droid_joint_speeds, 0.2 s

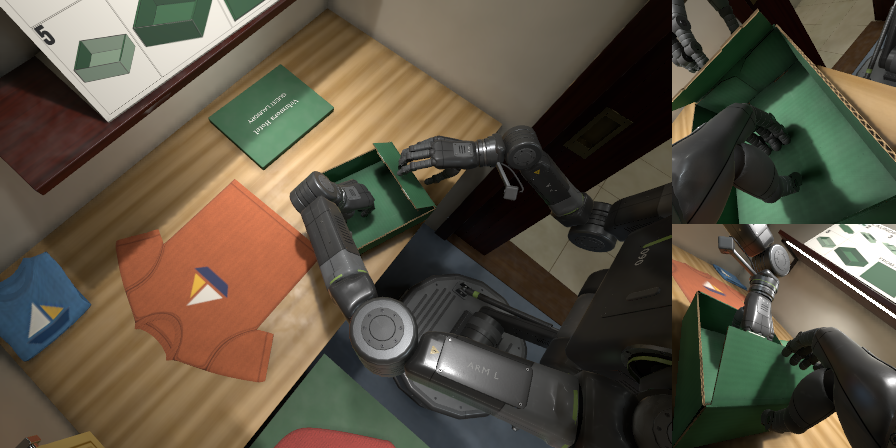R joints 5 4 -11 119 -147 59 156, 453 -50 109, 40 33 -86, 67 53 51, 71, tips 15 5 124, 21 94 125, 4 89 125, -12 89 122, -28 91 109. L joints 72 20 -90 51 119 -71 -93, 516 91 17, 1 0 -100, 37 93 0, 38, tips 15 -21 124, 21 -73 125, 4 -73 125, -13 -73 122, -27 -75 109. Torso joints 323. Base. Camera 368 413 857, 19 -31 -93, -76 -64 6

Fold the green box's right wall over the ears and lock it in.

[-0.14, 0.06, 0.01, -0.03, 0.18, -0.33, -0.18, 0.27, 0.000, 0.000, 0.000, 0.000, -0.005, 0.002, 0.000, 0.000, 0.000, 0.000, 0.000, 0.000, 0.000, 0.006, -0.003, 0.00, 0.00, 0.00, 0.01, 0.00, 0.00, 0.00, 0.60, -0.001, -0.006, 0.001, -0.001, 0.006, 0.002, 0.000, 0.000, 0.000, 0.000, 0.000, 0.000, 0.000, 0.000, 0.000, -0.001, 0.000, 0.000, 0.00]
